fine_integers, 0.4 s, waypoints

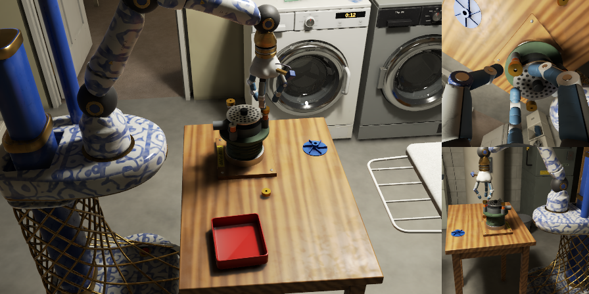R 540 29 1017, 0 0 -100, -97 -22 0, 42, tips 0 -29 147, 26 15 146, -25 14 147. Base. Camera 410 -1197 1784, -1 80 -61, 100 -3 -4
54038,2861,101679,-24519,19557,13,4243,0,-2904,14666,2565,1509,14633,-2503,1434,14693,0,0,0

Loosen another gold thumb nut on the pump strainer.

54168,2688,99208,-24523,19545,10,2539,0,-2016,14665,1837,1070,14697,-1639,923,14695,26,-45,12
